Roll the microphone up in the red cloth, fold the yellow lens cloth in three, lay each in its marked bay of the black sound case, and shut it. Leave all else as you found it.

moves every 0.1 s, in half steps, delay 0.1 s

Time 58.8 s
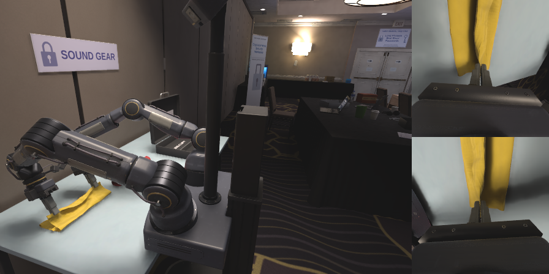C519 R375643466542590487414544526002e419557491 L360643419542590487586456474002e394555388

R491518504498500494500 L491520504497500492500
R497510502499500496500 L495510503
R501504502 L500504500499500498500
hold
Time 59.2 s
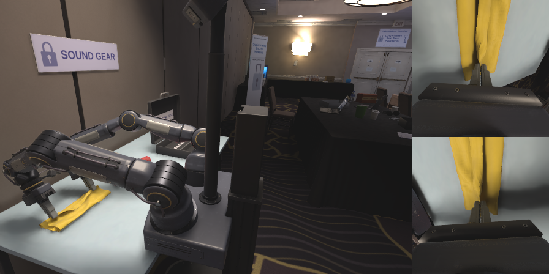C519 R372648467548587485417550526002e416569489 L357648420548587486583450474002e391564393

hold
hold
R503500501500500500540 L502498499500500500540
R503500501500500500540 L503498501500500500540
R503498501500500500540 L503498501500500500540
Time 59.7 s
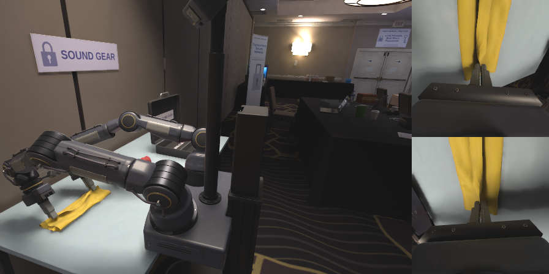C519 R372648467548586485418550526004e416569489 L357648420548587485583450474002e391564393

R503498501500500500532 L503498501500500500538
hold
hold
hold
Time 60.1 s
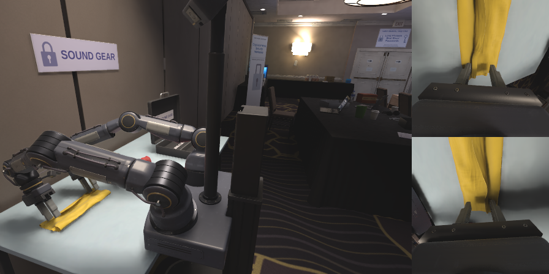C519 R372648467548586485418550526043e416569489 L357648420548586485583450474043e391564393

hold
R498492501 L498492501
R495482503 L492482503
R491470504501506502500 L489470505499494503500
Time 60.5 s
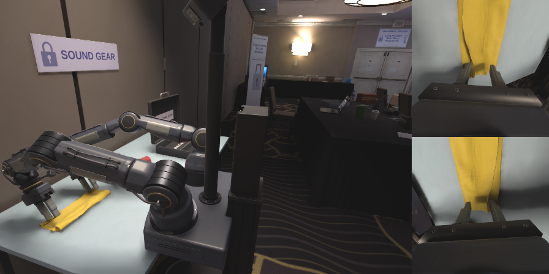C519 R371647467548586485418550526043e416570489 L357647420548586485583450474043e391564393

R487460506505516504500 L486460504496484505500
R493460507509534506500 L490460499495466511500
R504470507516554509500 L501470494493446514500
R513476506519566511500 L509476489491432518500
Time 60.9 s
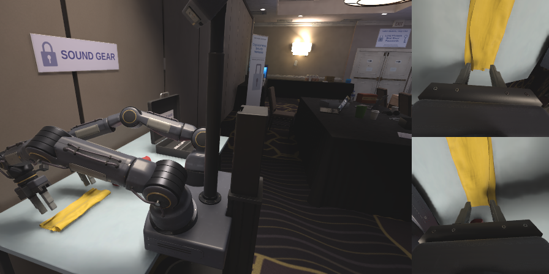C519 R369640469542589481423546544043e417564491 L354640420545589492589454492043e392560392

R516478506519574511500 L513478487488424522500
R519486507519576511500 L513484487488424522500
R519496507522576512500 L511496488490424521500
R518506505521576510500 L511506488490424521500
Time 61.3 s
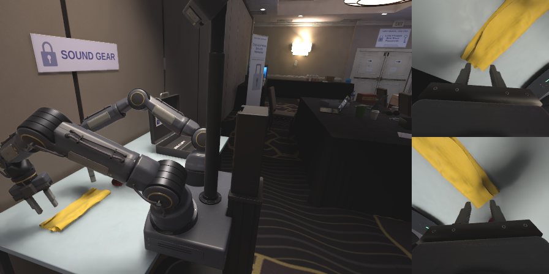C519 R372637470522595478457530585043e426544496 L356636418530595506583470546043e399545382

R516514506519574511500e530450466 L513514487489424519500
R516520506521574513500e525460454 L513520487489426519500
R518524505519568511500e518474452 L511526488491432518500
R515534504514552507500 L508534490493446514500
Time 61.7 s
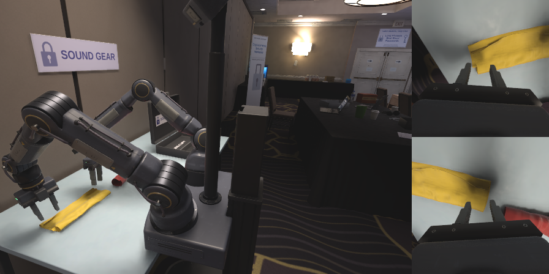C519 R376640471503599486508514599043e433533489 L358640414511599510548486586043e406534380

R509548503509532503500 L506546494495468511500
R504552502504516502500 L503550498496486505500
R501542502 L502542499
R503528501 L503530501
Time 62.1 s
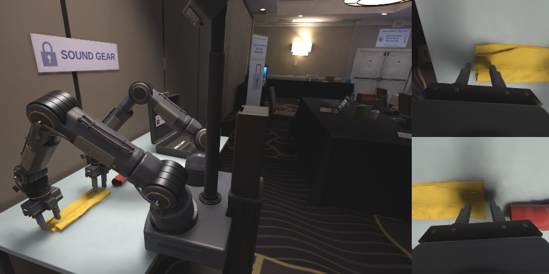C519 R377650472497600492530509595043e432534482 L359650413503600508529492595043e406534384

R504518499 L503518501
R502508499 L503506501
hold
hold
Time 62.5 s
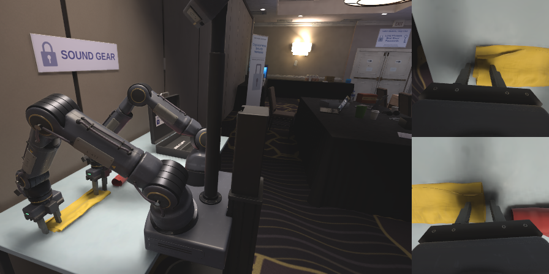C519 R377653472497600492529509595043e430536482 L359653413502600508529492595043e404536384

R501506490500500500460 L504506509502500499460
R498508482500500500460 L508506519502500499460
R495508474497498499460 L511506527502500499460
R493506468496498501460 L513506530503500498460
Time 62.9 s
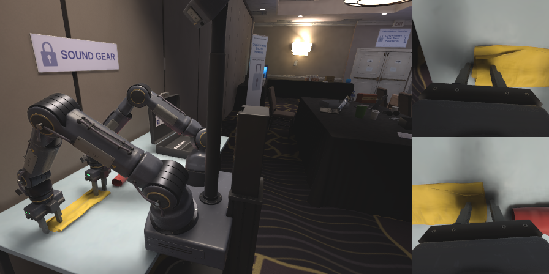C519 R377653471498600494530507595034e430537480 L360653415502600507529493596038e404536386

R496506479 L510506522504502499490
L504506507502502499492
L504504502502500499490
L504504502502500499490
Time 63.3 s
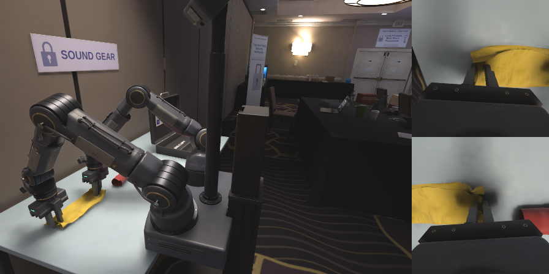C519 R375653467497600492529508595010e430537479 L360654418502600508529492595021e404536387

L504506502500502500490
L503506501500500500494
L503506501500500500494
L504506499500500500494
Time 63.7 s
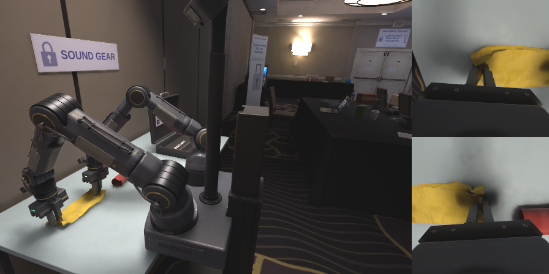C519 R375653467497600492529509595010e430537479 L360653418502600509528491595013e404536387

L504506499
hold
L504506499499502498500
hold
hold
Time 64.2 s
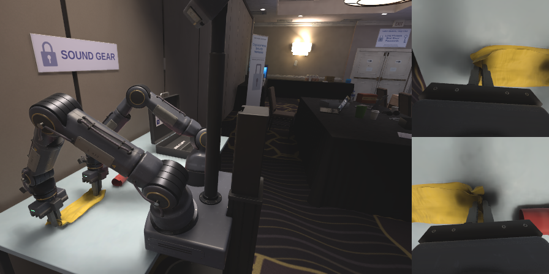C519 R375653467497600492529509595010e430537479 L360653418502600509529491595007e404536387

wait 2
R503506498 L503504501
R503498498 L503496501
R504486499 L504486502
R506468506500500500500 L507468507
R510452515 L510452515
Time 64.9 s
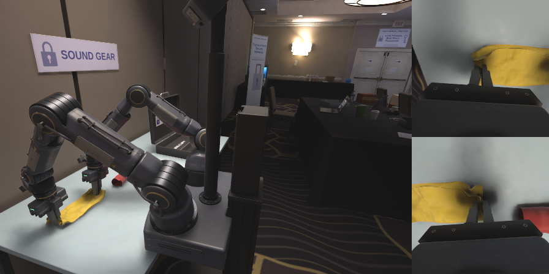C519 R376652467498600492529508595010e430537479 L361652418503600508529491595004e405536387

R521448534 L518448534
R530450555500502500500 L527450554500502500500
R538452571500504500500 L533452571
R543454579 L537452581500504500500
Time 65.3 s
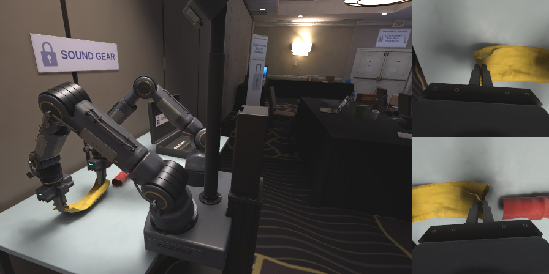C519 R380641476497600492530509595010e437528484 L365641427503600508530491595004e410529389

R543456579500502500500 L538456583
R543456582500504500500 L540454584500504500500
R541458579 L536456579
R538460571502502499500 L533460571500502500500
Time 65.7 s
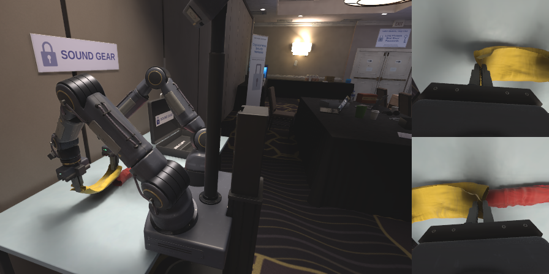C519 R389631494496600492532509594010e447519495 L373631445503600508532492594004e416524397

R530470552 L526470553
R521480534 L516480535
R509490518 L508492516
R502498503500502500500
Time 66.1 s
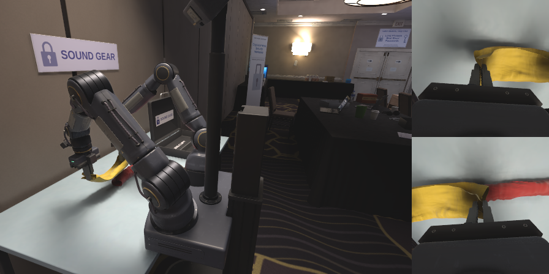C519 R395625504497600492533509594010e455515501 L377625456503600508533492594004e419522403

hold
L502498499
hold
R502498499 L502498499500502500500
hold
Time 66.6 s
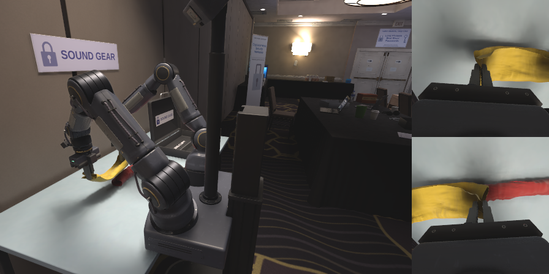C519 R395625504497600492534509594010e455515502 L378625456503600508533492594004e419522403

R501498497
hold
hold
hold
B500498500
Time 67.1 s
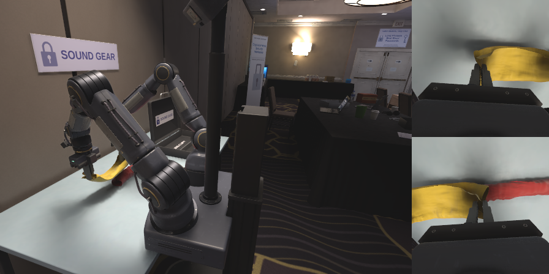C519 R395625504497600492534509594010e455515502 L377625456503600508534492594004e419522403

B498494500
B496487500
B494479500
B493472500
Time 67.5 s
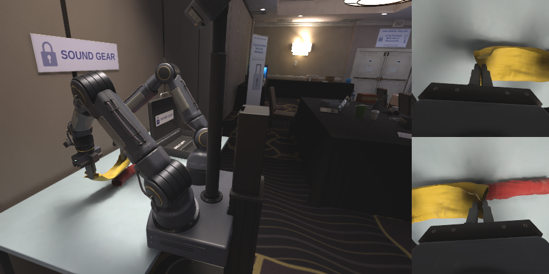C519 R397625507497600492534508594010e457515504 L379625459503600508534491594004e421522406

B491465500
B489459500
B487454500
B486449500
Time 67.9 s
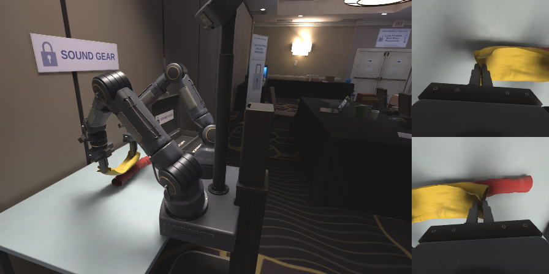C519 R405625522497600492534509594010e464515517 L388625474503600508534491594004e428522419

B485444500
B484441500
B483438500
B482434501
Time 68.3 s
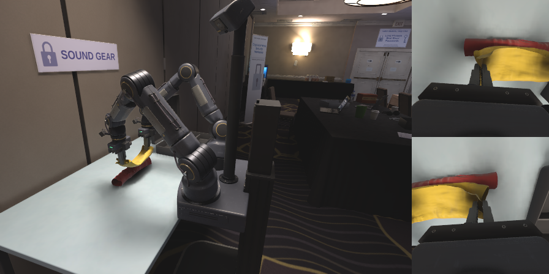C519 R418625544497600492534509594010e477515539 L401625496503600508534491594004e441522441

B482434500
B482431500
B482433500
B482433500
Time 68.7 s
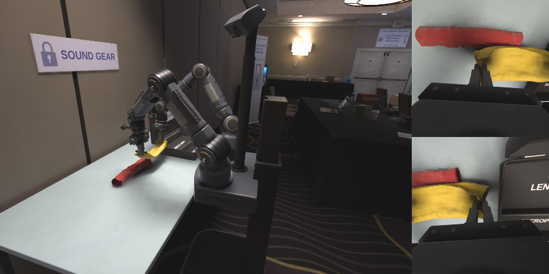C519 R434625571497600492534509594010e492515565 L417625523503600508534492594004e456522467

B482434500
B483436500
B483438500
B484442500
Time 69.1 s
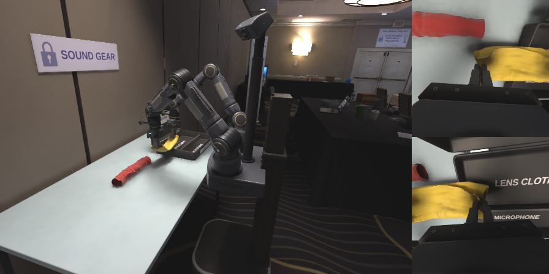C519 R449625598497600492534509594010e508515592 L432625549503600508534492594004e472522494

B485445500
B487451500
B488456500
B490461500
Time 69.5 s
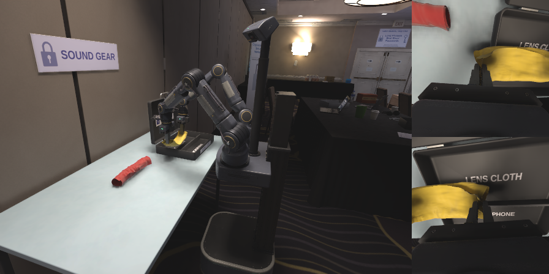C519 R461625619497600492534509594010e520515614 L444625571503600508534492594004e484522516

B491467501
B493474500
B495481500
B497488500
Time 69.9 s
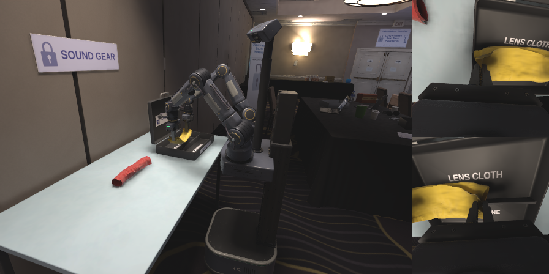C519 R468625631497600492534509594010e528515627 L451625583503600508534492594004e492522529

hold
hold
hold
hold
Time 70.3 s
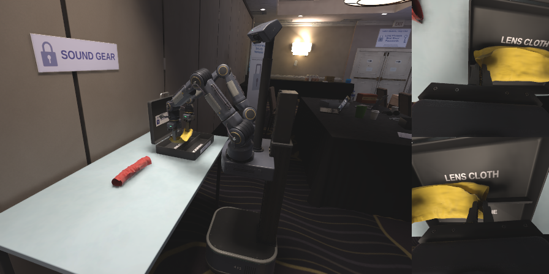C519 R469625632497600492534509594010e529515630 L452625584503600508533492594004e494522532

hold
R503500512501500502500 L502500513501500502500
R503502529502500503500 L503504529502500503500
R504508553502500506500 L504508553502502506500
